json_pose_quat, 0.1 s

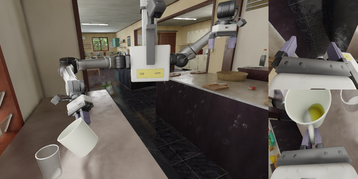R 642 -310 170, 63 39 -67, -2 -85 -53, 12. L 353 358 444, 0 0 -100, 0 -100 0, 94. Base. Camera 1119 -77 445, -96 -5 -29, -4 100 -4
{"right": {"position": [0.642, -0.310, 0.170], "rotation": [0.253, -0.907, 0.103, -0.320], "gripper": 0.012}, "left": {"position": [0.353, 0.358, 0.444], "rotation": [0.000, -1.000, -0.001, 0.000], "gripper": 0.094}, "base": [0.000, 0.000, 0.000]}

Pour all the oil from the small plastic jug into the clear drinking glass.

{"right": {"position": [0.643, -0.315, 0.171], "rotation": [0.267, -0.903, 0.108, -0.318], "gripper": 0.000}}
